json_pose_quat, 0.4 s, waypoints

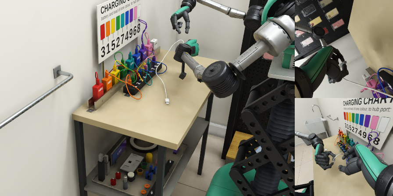R 500 -153 197, -45 53 -72, 71 70 6, 12, tips 15 27 125, 15 66 126, 7 43 74, -10 40 66, -22 39 60. L 470 -91 128, 68 -69 -25, 72 69 5, 3, tips 18 -34 106, 18 -58 108, 7 -45 63, -10 -43 56, -22 -41 51. Base. Camera 28 1398 744, 33 -80 -50, -92 -40 4
{"right": {"position": [0.500, -0.153, 0.197], "rotation": [0.334, -0.349, -0.859, -0.171], "gripper": 0.012, "thumb": [0.015, 0.027, 0.125], "index": [0.015, 0.066, 0.126], "middle": [0.007, 0.043, 0.074], "ring": [-0.010, 0.040, 0.066], "little": [-0.022, 0.039, 0.060]}, "left": {"position": [0.470, -0.091, 0.128], "rotation": [0.570, 0.324, 0.723, -0.219], "gripper": 0.003, "thumb": [0.018, -0.034, 0.106], "index": [0.018, -0.058, 0.108], "middle": [0.007, -0.045, 0.063], "ring": [-0.010, -0.043, 0.056], "little": [-0.022, -0.041, 0.051]}, "base": [0.000, 0.000, 0.000]}

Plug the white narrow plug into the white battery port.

{"right": {"position": [0.501, -0.167, 0.181], "rotation": [0.335, -0.384, -0.839, -0.190], "index": [0.016, 0.065, 0.126], "middle": [0.007, 0.044, 0.074], "little": [-0.021, 0.039, 0.060]}, "left": {"position": [0.477, -0.114, 0.128], "rotation": [0.558, 0.361, 0.705, -0.249], "gripper": 0.000, "thumb": [0.019, -0.037, 0.104], "index": [0.020, -0.052, 0.105], "ring": [-0.010, -0.042, 0.056], "little": [-0.021, -0.041, 0.051]}}
